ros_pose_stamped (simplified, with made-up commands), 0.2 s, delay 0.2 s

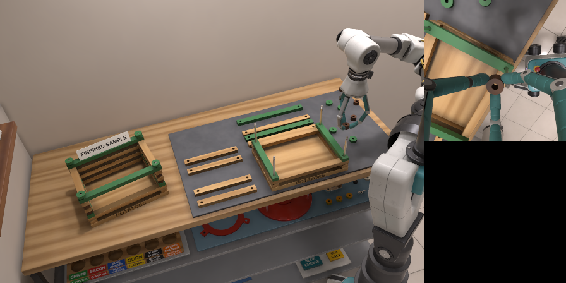R 307 -249 203, 6 1 -100, -82 57 -4, 18, tips 0 -16 199, 14 7 199, -13 8 199. Base. Camera -151 800 1144, 55 -50 -66, -74 -67 -11
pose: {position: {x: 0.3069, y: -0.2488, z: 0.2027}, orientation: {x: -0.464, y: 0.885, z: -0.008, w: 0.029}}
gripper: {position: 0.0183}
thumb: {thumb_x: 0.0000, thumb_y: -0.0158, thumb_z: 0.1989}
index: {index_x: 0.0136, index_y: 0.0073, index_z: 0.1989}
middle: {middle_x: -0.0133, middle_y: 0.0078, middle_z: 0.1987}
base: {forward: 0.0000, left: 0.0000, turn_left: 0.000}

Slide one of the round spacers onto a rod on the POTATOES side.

pose: {position: {x: 0.2900, y: -0.2315, z: 0.1945}, orientation: {x: -0.485, y: 0.874, z: 0.001, w: 0.024}}
gripper: {position: 0.0038}
thumb: {thumb_x: 0.0000, thumb_y: -0.0078, thumb_z: 0.1965}
index: {index_x: 0.0016, index_y: 0.0013, index_z: 0.1949}
middle: {middle_x: -0.0026, middle_y: 0.0016, middle_z: 0.1948}
base: {forward: 0.0001, left: -0.0001, turn_left: 0.000}
